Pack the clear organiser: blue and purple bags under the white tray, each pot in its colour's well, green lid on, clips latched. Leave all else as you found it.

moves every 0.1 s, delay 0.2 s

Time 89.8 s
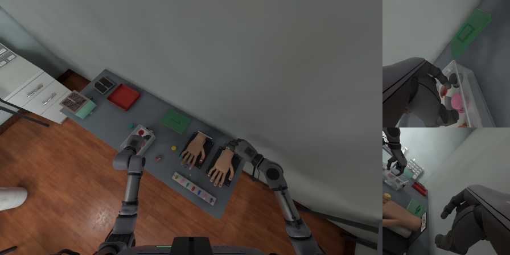C569 R550680290462581546436442550017t515524624i522569625m505544574r489540566l473537560e595640179 L419705303474594521464511407027t515482624i523424626m505456574r489460566l473463559e433654192 E500569

L508494490499488485500
L508496491500488485500
L508498491500489485500
L508500490500488485500
L508500490500488485500
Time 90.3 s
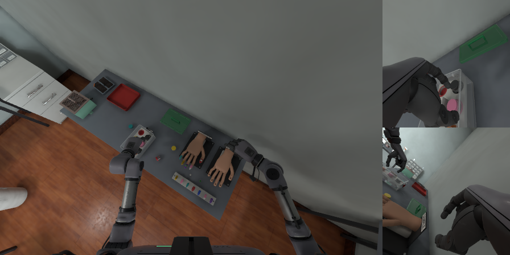C569 R550680290462581546436442550017t515524624i522569625m505544574r489540566l473537560e595640179 L424700298495598517488517402028t515483624i523424626m505456574r489460566l473463559e432653186 E500569

L508500490500488485500
L508500490500488485500
L508501490500489485500
L509501490500489485500
L509501490500488485500
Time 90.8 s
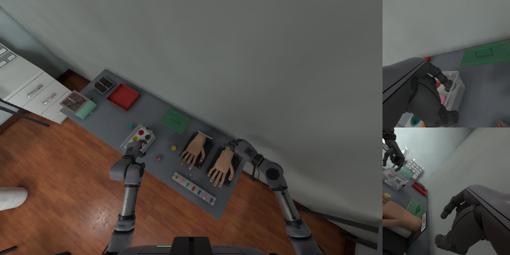C569 R550680290462581546436442550017t515524624i522569625m505544574r489540566l473537560e595640179 L429700292517597518513516402028t515483624i523424626m505456574r489460566l473463559e432651180 E500569

L509502490500488485500
L508503490500488485500
L508504490500489485500
L508506489500489485500
L509508489500488485500
